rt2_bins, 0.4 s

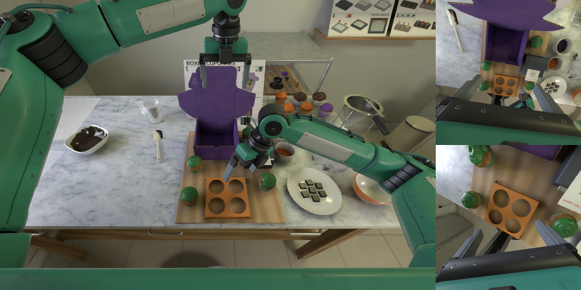R 446 -75 151, -14 31 -94, 50 -80 -34, 110. L 629 -22 365, 0 0 -100, 0 -100 0, 110. Base. Head 0 48. Camera 136 -1 633, 67 0 -74, 0 -100 0

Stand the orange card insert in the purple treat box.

0 116 154 119 104 116 154 0 128 128 128 128 128 128 0 128 128 128 128 128
